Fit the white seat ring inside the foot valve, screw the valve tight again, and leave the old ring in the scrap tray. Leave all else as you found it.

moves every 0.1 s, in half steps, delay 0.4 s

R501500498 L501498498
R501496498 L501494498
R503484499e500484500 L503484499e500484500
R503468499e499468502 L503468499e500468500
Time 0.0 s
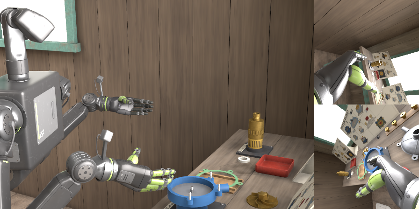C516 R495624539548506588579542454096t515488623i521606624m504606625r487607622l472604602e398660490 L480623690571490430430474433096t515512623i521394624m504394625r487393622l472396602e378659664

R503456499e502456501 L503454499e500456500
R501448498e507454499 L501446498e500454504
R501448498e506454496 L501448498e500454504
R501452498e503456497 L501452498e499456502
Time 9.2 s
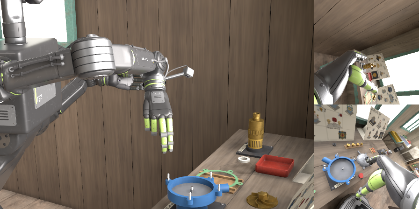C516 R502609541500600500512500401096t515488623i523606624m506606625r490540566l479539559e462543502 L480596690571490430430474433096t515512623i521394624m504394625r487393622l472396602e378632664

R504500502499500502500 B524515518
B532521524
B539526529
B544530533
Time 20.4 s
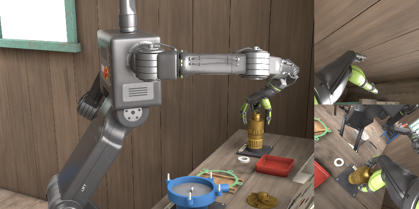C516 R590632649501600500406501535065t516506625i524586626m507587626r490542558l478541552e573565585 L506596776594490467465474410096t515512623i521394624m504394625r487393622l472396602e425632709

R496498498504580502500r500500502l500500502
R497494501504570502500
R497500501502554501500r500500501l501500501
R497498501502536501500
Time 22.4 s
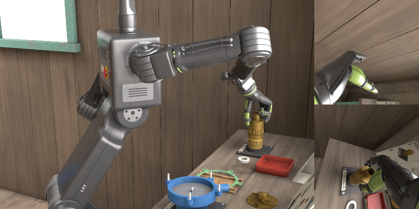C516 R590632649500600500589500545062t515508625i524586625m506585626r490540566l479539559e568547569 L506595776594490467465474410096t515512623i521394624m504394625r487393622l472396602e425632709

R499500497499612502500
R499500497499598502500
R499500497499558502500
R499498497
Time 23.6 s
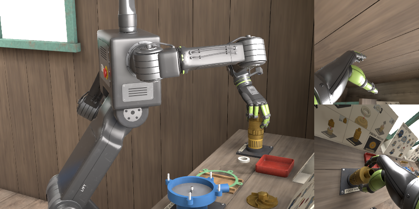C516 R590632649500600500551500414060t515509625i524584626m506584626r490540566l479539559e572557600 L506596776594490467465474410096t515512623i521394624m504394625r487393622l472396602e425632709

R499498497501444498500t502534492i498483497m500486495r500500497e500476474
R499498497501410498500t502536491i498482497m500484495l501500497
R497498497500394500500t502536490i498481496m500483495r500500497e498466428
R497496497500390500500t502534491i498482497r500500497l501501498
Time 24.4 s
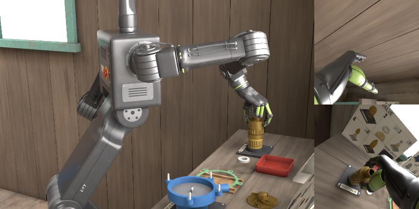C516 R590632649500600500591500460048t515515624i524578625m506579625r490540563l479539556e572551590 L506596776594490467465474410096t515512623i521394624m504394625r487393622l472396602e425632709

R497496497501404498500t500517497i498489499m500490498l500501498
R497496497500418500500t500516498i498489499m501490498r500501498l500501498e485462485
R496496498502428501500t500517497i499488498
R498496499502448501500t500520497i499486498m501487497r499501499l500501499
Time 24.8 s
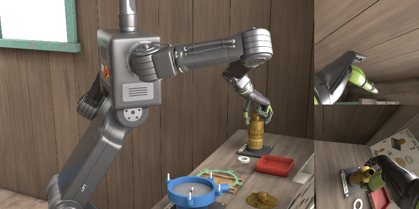C516 R590632649500600499592500539048t515515624i525578626m506579625r490540560l479540554e569548571 L507596776594490467465474410096t515512623i521394624m504394625r487393622l472396602e425632709

R499494497503466499500t502521496m500487497
R503494499501474498500r499501499e498482516
R503494499501476498500r500501499
R503494499501474498500
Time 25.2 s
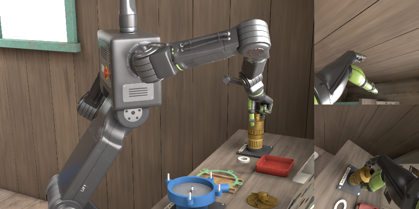C516 R589632649500600499550501586049t514516624i524579626m506580626r490541557l478541552e565540566 L507596776594490467465474410096t515512623i521394624m504394625r487393622l472396602e425632709

R501494498501474498500
R501494498501474498500
R501494498500472500500t500520496i498488498m500490497e503558473
R501494498500454500500e505582478
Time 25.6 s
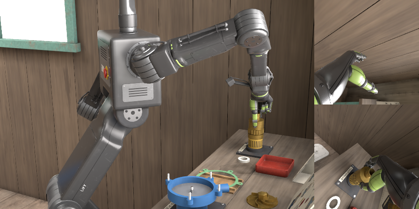C516 R589632649500600499529501596049t515515624i525578626m506579626r490542556l478542551e565537568 L506596776594490467465474410096t515512623i521394624m504394625r487393622l472396602e425632709

R501494498501430498500e508600492
R502494496501414498500t500522496e511592520 Le499500502
R502496496499402497500
R501496498499394497500t500522496i498486498m500488497
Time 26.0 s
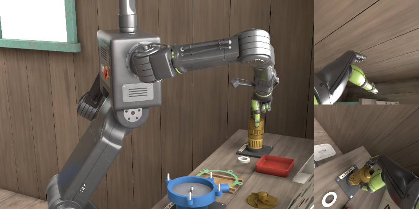C516 R589632649500600499509501600049t516515624i525578626m506579626r490542556l478542551e566550561 L506596776594490467465474410096t515512623i521394624m504394625r487393622l472396602e424632709

R501496498498390499500t499522496m500487497e523514601
R501498498498388499500
R499498497499388497500e512492611
R498498499497400497500
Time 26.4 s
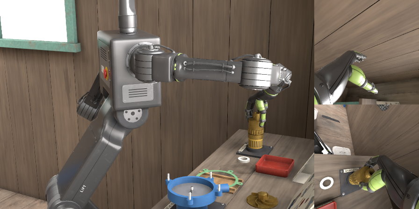C516 R589632649500600499452501588049t516516624i524579626m506580626r490542556l478542551e569567565 L506595776594490467465474410096t515512623i521394624m504394625r487393622l472396602e424632710

R498496499496442498500i499487498m500488497
hold
R499498497
Rt500522496i498488498m500490497
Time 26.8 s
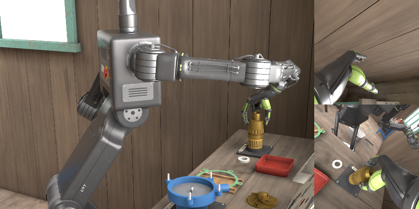C516 R589632649500600501403500525049t515515624i524578626m506579626r490542556l478542551e572570586 L507596776594490467465474410096t515512623i521394624m504394625r487393622l472396602e425632709

Rt500514498i499492499m500493498
Rt500503500i500498500m500498500
R498498499501502498500t500498500i500502500m500501500
R498498499501504498500t500497500i500504500m500504500
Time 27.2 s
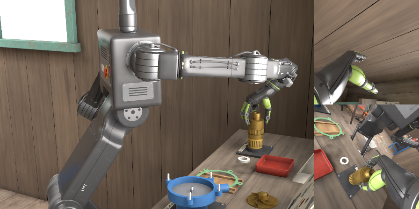C516 R589632649500600500400500500049t515515624i524578626m506579626r490542556l478542551e572569594 L507596776594490467465474410096t515512623i521394624m504394625r487393622l472396602e425631709

R501498498500520500500t500494500i500507500m500507500r500500501l500500501e500492485
R501498498500558500500i500506500r500500503l500499504
R499496497502594501500t500497500m500503500r500499503l500499503
R498498495504610502500i499501500r500498507l501498505e490498390
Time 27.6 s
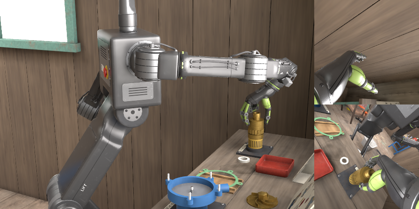C516 R589631649500600500400500501052t515512625i525579626m506580626r490542556l478542551e572569594 L506596776594490467465474410096t515512623i521394624m504394625r487393622l472396602e425631709

R500496496504614502500t500501500m501499500l500500503
R499496497502612501500i499499500r500500504l500500503e478478402
R498496499504606502500i500499500r500500502l500500502
R497496501504590502500r500500502e479460441
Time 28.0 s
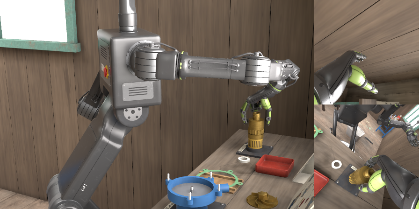C516 R590632649501600499412501548063t515508625i524586626m506586626r490542559l478541554e572569584 L507596776594490467465474410096t515512623i521394624m504394625r487393622l472396602e425631709

R497496501502574501500
R498498499502568501500l501500501
R496500498502562501500e493442497
R496498498502554501500l501499501
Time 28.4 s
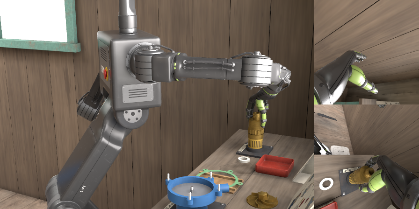C516 R590632649500600499473501596062t515508625i524585626m507585626r490541565l478540558e568565563 L506595776594490467465474410096t515512623i521394624m504394625r487393622l472396602e424632710

R496498500501550503500e497480501
R496500500501550503500e499522491
R498500499499558502500e501550483
R503498497500572500500
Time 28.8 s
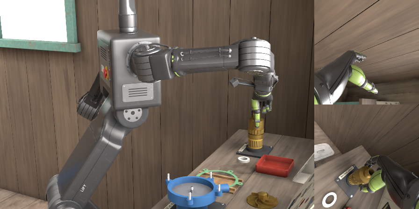C516 R590631649501600499521501598062t515508625i524585626m507585626r490540566l479540559e566554559 L506595776594490467465474410096t515512623i521394624m504394625r487393622l472396602e424632709

R503498497500586500500
R502498501502598501500
R501500503500606500500
R502500501500612500500e528520590
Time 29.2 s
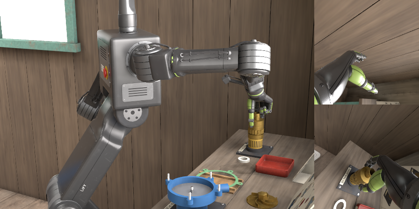C516 R589632649499600499558501582062t515508625i524585626m507585626r490540566l479539559e565555558 L506595776594490467465474410096t515512623i521394624m504394625r487393622l472396602e424631709

R502500501500612500500
R502500501500612500500
R501502498499612502500e510512602
R499502497498612504500e505478602
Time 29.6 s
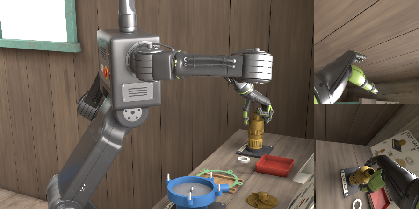C516 R590631649500600500598500522062t515508625i524585626m507585626r490540566l479539559e569563566 L506595776594490467465474410096t515512623i521394624m504394625r487393622l472396602e425631709

R499498497499608502500e498456594 Le499500502
R498496499497572501500e495466563
R499496497500528500500
R500498496
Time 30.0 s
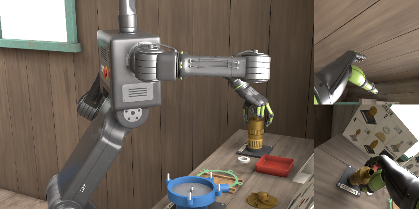C516 R590632649500600501582500443062t515508625i524585626m507585626r490540566l479539559e573567586 L506596776594490467465474410096t515512623i521394624m504394625r487393622l472396602e424632709

R500498496500500500500
hold
Rt500504500i500496500m500495500
R500498500t500510500i500490500
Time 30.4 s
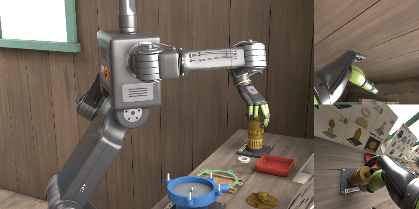C516 R590631649501600500551500414062t515508625i524585626m507585626r490540566l479539559e572561599 L506596776594490467465474410096t515512623i521394624m504394625r487393622l472396602e424632709

Ri500496500m500494500e499488502
R499498497502498501500t500503500i500495500m500494500e498478504
R499498497500496500500t501504499m500497499e498480504
R499498497500490500500t501519497i499489498m499491497r500500498l500501498e499490502
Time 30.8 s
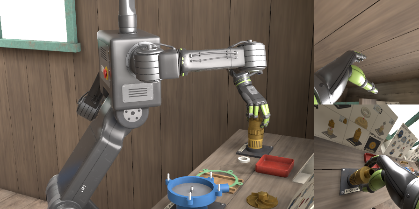C516 R590631649500600499552499414057t515510625i524583626m507583626r490540566l479539559e572561599 L506596776594490467465474410096t515512623i521394624m504394625r487393622l472396602e424632709

R498498499500480500500t502533492i498484497m499486495r500500497l500500497e500490496
R499498497500448500500t502536490i498482496m499484495
R499496497500412500500t502536490i498481496m500483495r500500497l501500498
R497496497501394498500t502534491i499482496r500500497l501501498
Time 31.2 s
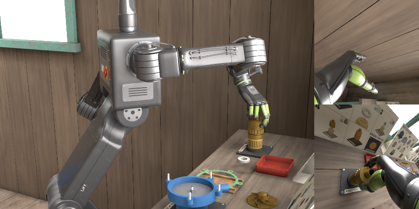C516 R590631649500600499553499415051t515513625i524579626m507579626r490540566l479539559e572558600 L506596776594490467465474410096t515512623i521394624m504394625r487393622l472396602e424631709

R498496495501390498500t501531492i499484497m501485496l501501498
R498496495500388500500t500527494i499486498m500487497r500500497l500500498
R497496497501390498500t500523495i498488498m500489497l500500498e483480406
R497496497501390498500t499520496i498489498m500490498r500501497l500500498
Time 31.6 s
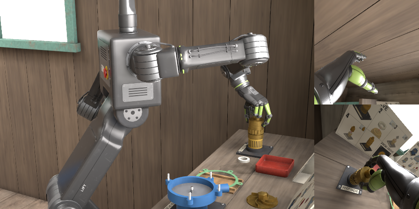C516 R590632650500600499586500448048t516515624i524578625m506579625r490540562l479539556e572555594 L506596776594490467465474410096t515512623i521394624m504394625r487393622l472396602e424632709

R497494497501390498500t499518497i498490498m500491498l500501498
R497494497501404498500t499517497r500501498e479480446
R499494497501420498500t499519497i499488499m500489498l500501499
R499494497502430501500t500523496i499486498m500487497r499501499l500501499
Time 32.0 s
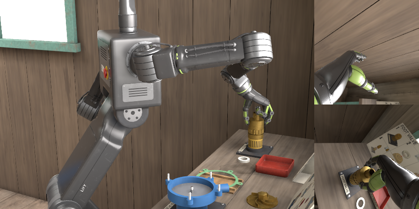C516 R590632649500600499596500527049t516515624i524578625m506579625r490540559l479540553e570551575 L506596776594490467465474410096t515512623i521394624m504394625r487393622l472396602e424632709

R499494497503442499500t501525495i499485498m500486497e491450516
R501494498503454499500t501524495e496468516
R503494499501462498500r500501499
R504494500501464498500t501523496i498486498e504544476
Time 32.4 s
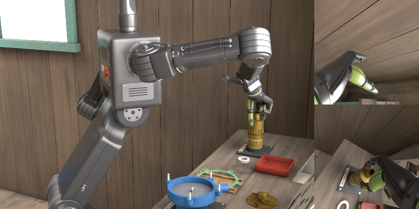C516 R589632649500600498558501581049t515515624i524579625m506580625r490541557l478541552e566546563 L507595776594490467465474410096t515512623i521394624m504394625r487393622l472396602e424631709

R503494499501462498500
R503494497501460498500t500522496i498489498m500489497e502574468
R503494497501446498500t500521496m500490497e504588480
R503494497501428498500e508596497
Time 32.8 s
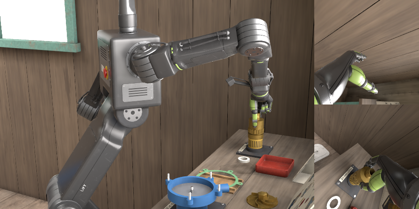C516 R589632649500600499528501596049t515515624i525578626m506579626r490542556l478542551e565541565 L506596776594490467465474410096t515512623i521394624m504394625r487393622l472396602e424632709

R503494497501416498500e510588524
R503494497499404497500t499523496
R503496497499394497500t499524495i498487498m500488497
R503496499498388499500t499524495
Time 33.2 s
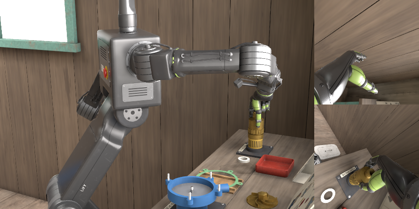C516 R589632649500600499492501600049t515514624i524578626m506579626r490543556l478542551e566557560 L506595776594490467465474410096t515512623i521394624m504394625r487393622l472396602e424631709

R501496498498388499500i498486498e519502610
R501496498498388499500e513486614
R500496500498402499500
R498496499498442499500
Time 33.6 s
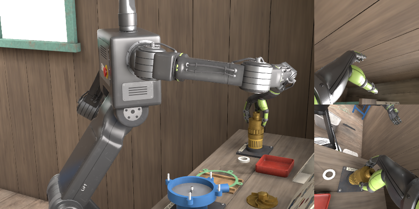C516 R589632649500600500428500569049t516515624i524579626m506579625r490543556l478542551e570570570 L506596776594490467465474410096t515512623i521394624m504394625r487393622l472396602e425631709

hold
hold
hold
R498496499t499515498i499491499m500492499
